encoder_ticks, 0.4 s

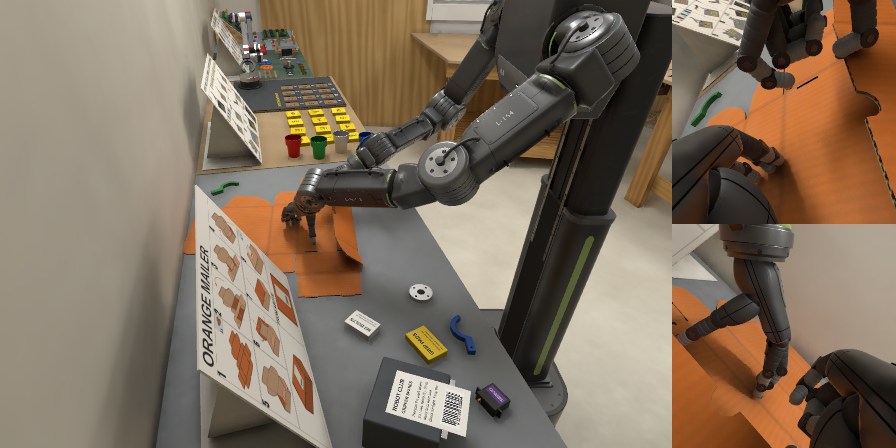R joints 20 17 -51 90 -14 -44 49, 535 -16 846, 33 9 -94, 90 26 35, 17, tips 5 22 85, 13 68 91, 5 37 62, -8 34 56, -18 32 50. L joints 48 16 -63 51 77 -43 -44, 587 62 814, 1 0 -100, -50 87 -1, 81, tips 13 11 103, 18 -89 104, 7 -89 104, -11 -90 102, -24 -88 86. Torso joints 821. Base. Camera 497 975 1463, 1 -82 -57, -100 -1 -1
2273,2238,1470,3066,1893,1545,2605,17,5,22,85,13,68,91,5,37,62,-8,34,56,-18,32,50,2590,2234,1331,2626,2920,1556,1545,81,13,11,103,18,-89,104,7,-89,104,-11,-90,102,-24,-88,86,821,0,0,2048

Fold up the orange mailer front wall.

2227,2274,1472,3213,1891,1453,2590,29,13,8,89,13,68,91,6,37,63,-9,34,55,-18,32,50,2598,2213,1325,2580,2919,1547,1537,81,14,11,103,18,-89,104,1,-86,108,-11,-90,102,-24,-88,86,820,0,0,2048
